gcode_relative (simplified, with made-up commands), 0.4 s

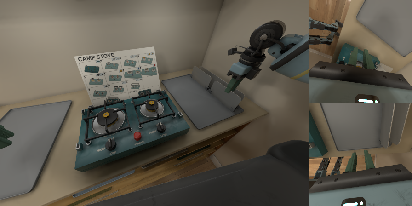R 460 -433 180, -1 2 -100, 27 -96 -2, 23. L 370 329 222, 0 0 -100, 92 38 0, 18. Base. Head -13 46. Camera 174 -17 471, 68 -15 -72, -22 -98 0

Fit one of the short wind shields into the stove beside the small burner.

T1 G91 G1 X58.5 Y-64.4 Z-24.9 A0.1 B0.0 C-4.4 S22.8
